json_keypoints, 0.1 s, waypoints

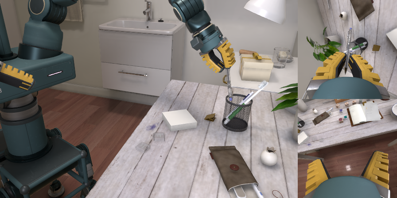R 497 -206 216, 66 21 -72, 26 -96 -4, 87. L 749 298 215, 58 18 -80, -81 4 -58, 7. Camera 1023 -401 455, -56 70 -44, 78 62 1
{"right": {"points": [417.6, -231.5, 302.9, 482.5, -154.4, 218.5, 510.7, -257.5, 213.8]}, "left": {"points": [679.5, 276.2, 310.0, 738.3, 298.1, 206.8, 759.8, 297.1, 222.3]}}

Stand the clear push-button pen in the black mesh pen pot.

{"right": {"points": [418.1, -232.9, 302.8, 482.0, -155.0, 218.5, 511.7, -257.7, 214.0]}, "left": {"points": [688.7, 306.0, 319.1, 745.8, 332.9, 216.3, 766.4, 324.7, 228.8]}}
